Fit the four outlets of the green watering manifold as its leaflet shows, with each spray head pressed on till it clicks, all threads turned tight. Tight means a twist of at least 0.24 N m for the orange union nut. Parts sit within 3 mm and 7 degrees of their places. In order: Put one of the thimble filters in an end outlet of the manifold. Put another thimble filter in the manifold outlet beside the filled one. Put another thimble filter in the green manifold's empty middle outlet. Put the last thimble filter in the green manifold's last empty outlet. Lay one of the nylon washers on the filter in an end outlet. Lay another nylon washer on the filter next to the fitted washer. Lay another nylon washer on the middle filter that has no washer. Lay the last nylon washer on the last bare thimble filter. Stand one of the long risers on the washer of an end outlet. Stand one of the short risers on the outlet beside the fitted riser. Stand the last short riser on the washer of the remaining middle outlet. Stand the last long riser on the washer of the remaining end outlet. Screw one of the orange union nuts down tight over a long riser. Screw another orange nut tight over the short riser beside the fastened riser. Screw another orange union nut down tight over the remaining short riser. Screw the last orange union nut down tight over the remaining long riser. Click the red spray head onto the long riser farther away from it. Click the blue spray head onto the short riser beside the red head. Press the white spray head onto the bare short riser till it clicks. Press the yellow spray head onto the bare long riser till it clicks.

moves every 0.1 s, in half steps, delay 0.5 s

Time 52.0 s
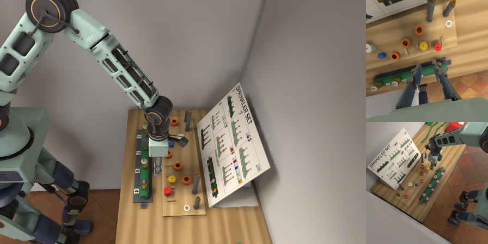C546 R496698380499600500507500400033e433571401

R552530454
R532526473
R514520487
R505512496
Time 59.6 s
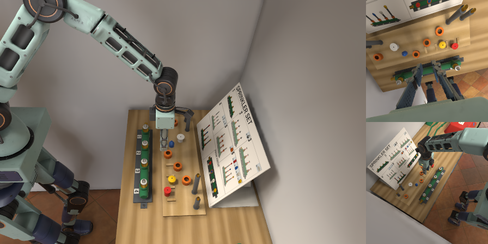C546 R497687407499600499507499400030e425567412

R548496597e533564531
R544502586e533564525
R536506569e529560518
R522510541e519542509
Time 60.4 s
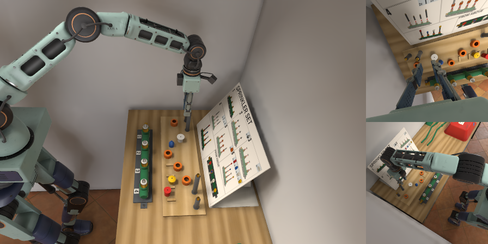C546 R518683449499600499507499400030e437590428

hold
hold
R500514500
R500532500
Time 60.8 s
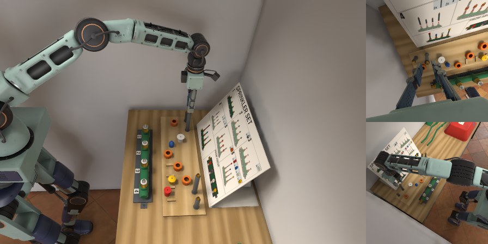C546 R522685455499600499507499400030e440597430

R500548500
R502554499
R500548500
R500540500
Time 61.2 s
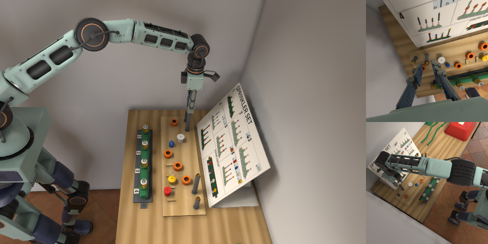C546 R522686454500600499507500400030e440597430

R500524500
R500514500
R500508500
hold
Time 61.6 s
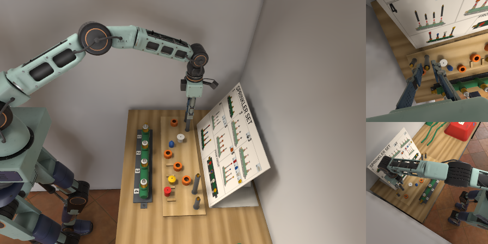C546 R522696454499600499507499400030e441600430

hold
R500500500500500500470
hold
hold
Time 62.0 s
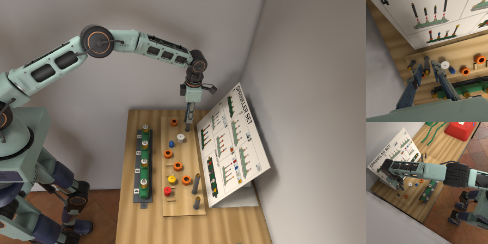C546 R522701454499600499507499400030e442603431

hold
hold
hold
hold
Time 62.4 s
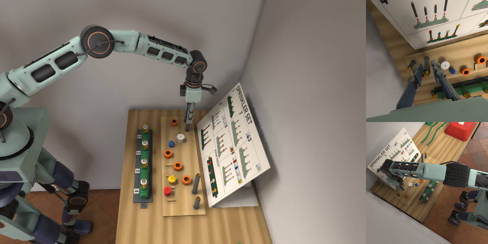C546 R522702454500600499507499400024e442603431

hold
R500478500
R496454500
R478438494
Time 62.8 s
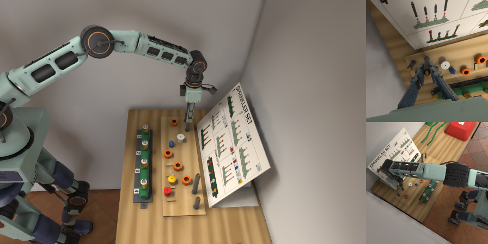C546 R522702454499600499507499400016e442603431

R458436488
R433440481
R413448474e429408496
R403458472e423412492
R398464470499500503500e421418484
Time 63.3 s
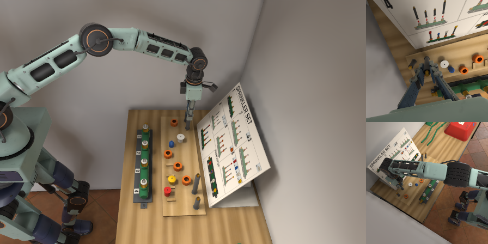C546 R521695454500600500507500400016e440597430

R395472469
R395480469
R408490474
R428498479
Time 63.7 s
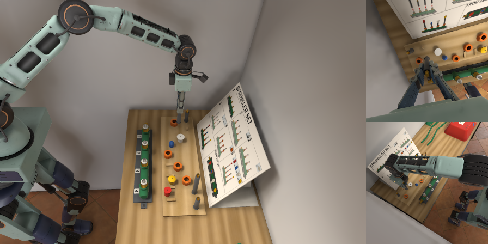C546 R505683450500600500507500400016e424576429

R457508486
R482514495
R498512501
R501508502
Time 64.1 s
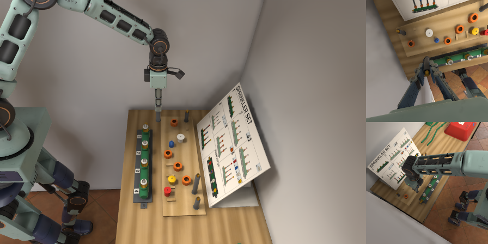C546 R485678444500600501507500400016e411564424

R500502500
hold
hold
R500510500
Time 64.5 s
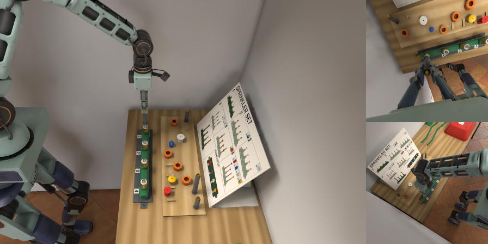C546 R474679441499600500507500400016e406560421

R502520499
R502522499
R500518500
R499510498
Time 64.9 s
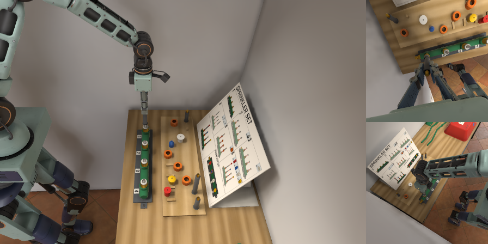C546 R474680441499600500507500400016e406560421

R499506498
R500502500
hold
hold
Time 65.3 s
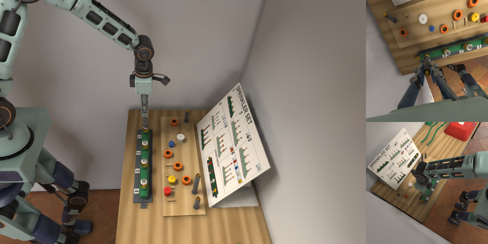C546 R475684441499600500507500400016e407561422

R500500500500500500514
hold
hold
hold
hold
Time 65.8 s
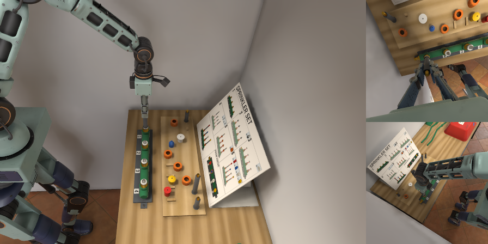C546 R475685441499600500507500400016e408561423

hold
R500488500
R500468500
R501442502
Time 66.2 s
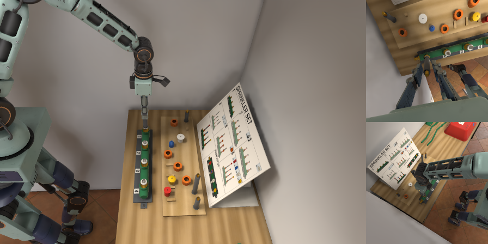C546 R475685441499600500507500400030e408561423

R506420504
R520424511
R539450525
R560488537e537534536
R578520549e559556551
